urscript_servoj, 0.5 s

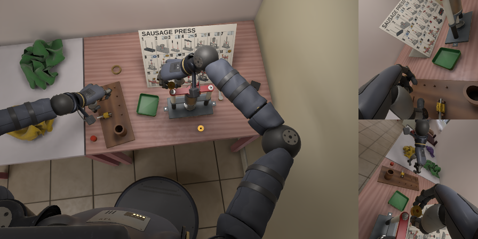R joints 75 29 -80 79 103 -63 -47, 564 -41 1025, 0 0 -100, 0 100 0, 20, tips 15 30 124, 24 65 125, 6 65 125, -10 43 56, -22 41 51. L joints 65 62 -99 107 43 -33 40, 500 241 892, 0 0 -100, -88 47 0, 21, tips 17 -22 107, 17 -71 108, 7 -44 74, -10 -40 66, -22 -39 59. Torso joints 799. Base. Camera 208 -124 1869, 26 4 -96, 15 -99 0
servoj([1.3120, 0.4988, -1.4016, 1.3742, 1.7948, -1.0991, -0.8274]) # right
rq_move(203) # right
set_thumb([0.015, 0.030, 0.124]) # right
set_index([0.024, 0.065, 0.125]) # right
set_middle([0.006, 0.065, 0.125]) # right
set_ring([-0.010, 0.043, 0.056]) # right
set_little([-0.022, 0.041, 0.051]) # right
servoj([1.1375, 1.0828, -1.7219, 1.8703, 0.7433, -0.5713, 0.7028]) # left
rq_move(200) # left
set_thumb([0.017, -0.022, 0.107]) # left
set_index([0.017, -0.071, 0.108]) # left
set_middle([0.007, -0.044, 0.074]) # left
set_ring([-0.010, -0.040, 0.066]) # left
set_little([-0.022, -0.039, 0.059]) # left
set_torso([0.799])
set_base([0.000, 0.000, 0.0000])

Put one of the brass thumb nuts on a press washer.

servoj([1.2814, 0.4926, -1.4041, 1.3500, 1.7913, -1.0924, -0.8512]) # right
rq_move(243) # right
set_thumb([0.017, 0.050, 0.118]) # right
set_index([0.022, 0.056, 0.123]) # right
set_middle([0.006, 0.056, 0.122]) # right
set_ring([-0.011, 0.042, 0.057]) # right
set_little([-0.021, 0.041, 0.052]) # right
servoj([1.1373, 1.0832, -1.7217, 1.8714, 0.7424, -0.5717, 0.7035]) # left
rq_move(201) # left
set_little([-0.021, -0.040, 0.059]) # left
set_base([0.000, 0.000, 0.0001])
